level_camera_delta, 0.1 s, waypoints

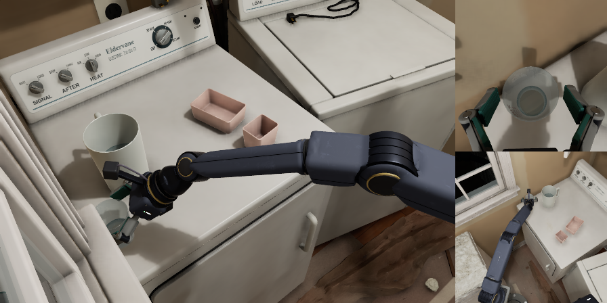R -249 627 383, -79 62 -6, -8 0 100, 94. Camera 1618, -2 75 66, 100 3 0

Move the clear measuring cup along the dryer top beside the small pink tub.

R500500500500500500473
